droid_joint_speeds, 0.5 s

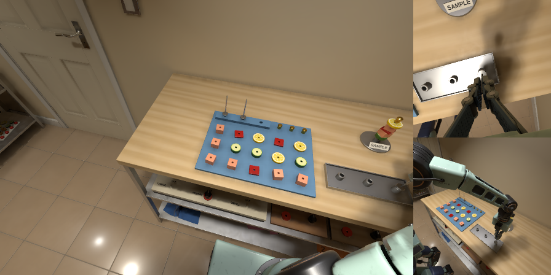R joints 54 42 18 83 -15 57 -34, 454 -387 107, 0 0 -100, 2 -100 0, 3. Torso joints 389. Base. Camera -7 156 659, 60 18 -78, 28 -96 0

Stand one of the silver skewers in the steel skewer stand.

[0.00, 0.00, 0.00, 0.00, 0.00, 0.00, 0.00, 0.67, 0.000, 0.000, 0.000, 0.000]
